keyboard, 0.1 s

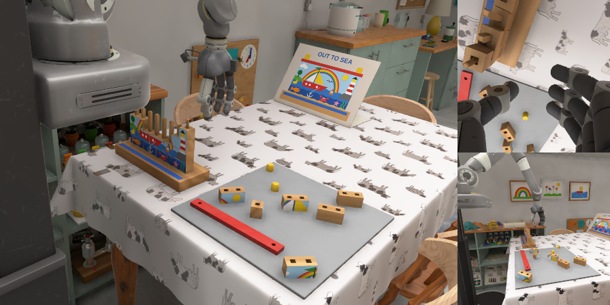R -15 401 1141, 2 100 3, 39 -4 92, 42, tips 0 -34 176, 30 31 178, 0 31 178, -30 31 178. Base. Camera 612, 3 43 90, 100 -8 0

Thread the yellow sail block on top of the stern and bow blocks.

> d25 f6 s15 q3 x1
